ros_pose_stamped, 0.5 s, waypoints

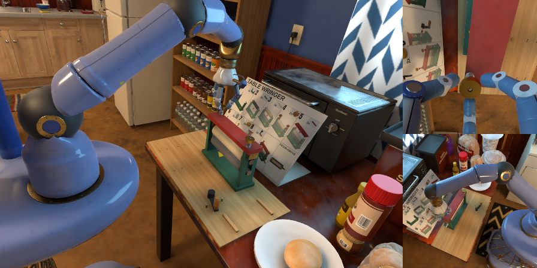R 601 195 222, 0 0 -100, -92 40 0, 34, tips 0 -24 147, 22 12 146, -22 12 147. Base. Camera 101 -522 606, 44 74 -51, 88 -46 9
pose: {position: {x: 0.6008, y: 0.1948, z: 0.2215}, orientation: {x: -0.549, y: 0.836, z: 0.001, w: 0.001}}
gripper: {position: 0.0336}
thumb: {thumb_x: 0.0000, thumb_y: -0.0245, thumb_z: 0.1469}
index: {index_x: 0.0215, index_y: 0.0124, index_z: 0.1463}
middle: {middle_x: -0.0218, middle_y: 0.0123, middle_z: 0.1467}
base: {forward: 0.0000, left: 0.0000, turn_left: 0.000}

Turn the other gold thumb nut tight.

pose: {position: {x: 0.6007, y: 0.1946, z: 0.2210}, orientation: {x: -0.857, y: 0.515, z: 0.001, w: 0.000}}
gripper: {position: 0.0251}
thumb: {thumb_x: 0.0000, thumb_y: -0.0185, thumb_z: 0.1469}
index: {index_x: 0.0175, index_y: 0.0104, index_z: 0.1463}
middle: {middle_x: -0.0168, middle_y: 0.0103, middle_z: 0.1467}
base: {forward: -0.0003, left: 0.0003, turn_left: -0.001}
